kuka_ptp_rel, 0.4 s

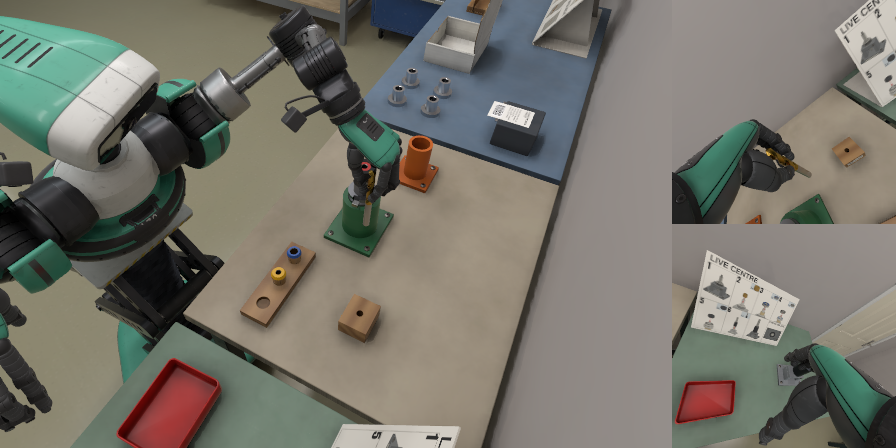R joints 156 63 -88 105 -86 114 -122, 414 -294 1234, 0 0 -100, 93 -36 0, 96, tips 15 -12 123, 21 106 124, 4 106 125, -13 107 122, -28 104 102. L joints 152 50 -105 97 95 -85 51, 544 206 1162, 0 0 -100, -100 -10 0, 4, tips 15 -37 125, 24 -57 126, 6 -55 125, -10 -41 61, -22 -40 55. Torso joints 171. Base. Camera 796 -253 1708, -36 52 -78, 81 59 1

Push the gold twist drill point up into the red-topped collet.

R: PTP_REL {A1 0.00, A2 -0.06, A3 -0.01, A4 -0.03, A5 0.00, A6 0.00, A7 0.02}
L: PTP_REL {A1 3.41, A2 7.16, A3 4.57, A4 1.38, A5 -2.65, A6 -12.82, A7 2.52}
L: GRIP(0.0)
L: SET_middle({middle_x 0.0, middle_y -0.9, middle_z 0.9})
